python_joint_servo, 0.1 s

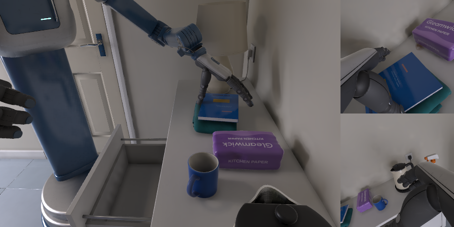R joints 31 49 -26 114 -105 52 -132, 714 -153 1151, -5 79 -62, 100 9 4, 136, tips 21 -16 175, 30 148 177, 6 149 178, -18 150 173, -40 147 146. L joints 2 50 -11 114 25 -74 60, 647 457 877, 3 -15 -99, -86 -51 5, 136, tips 8 -5 178, 37 -200 143, 4 -205 159, -37 -199 145, -54 -175 121. Torso joints 489. Camera 1152 -142 1281, -70 52 -49, 63 77 -8
right.servo_j([0.541, 0.852, -0.454, 1.987, -1.834, 0.909, -2.296])
right.gripper.move(0.136)
right.move_thumb(0.021, -0.016, 0.175)
right.move_index(0.030, 0.148, 0.177)
right.move_middle(0.006, 0.149, 0.178)
right.move_ring(-0.018, 0.150, 0.173)
right.move_little(-0.040, 0.147, 0.146)
left.servo_j([0.039, 0.869, -0.198, 1.982, 0.438, -1.285, 1.053])
left.gripper.move(0.136)
left.move_thumb(0.008, -0.005, 0.178)
left.move_index(0.037, -0.200, 0.143)
left.move_middle(0.004, -0.205, 0.159)
left.move_ring(-0.037, -0.199, 0.145)
left.move_little(-0.054, -0.175, 0.121)
torso.move(0.489)

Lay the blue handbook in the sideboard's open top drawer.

right.servo_j([0.540, 0.853, -0.454, 1.988, -1.834, 0.909, -2.296])
right.move_thumb(0.021, -0.015, 0.175)
left.servo_j([0.120, 0.863, -0.284, 1.980, 0.394, -1.417, 1.021])
left.move_thumb(0.007, -0.011, 0.179)
left.move_middle(0.004, -0.208, 0.157)
left.move_little(-0.055, -0.175, 0.121)
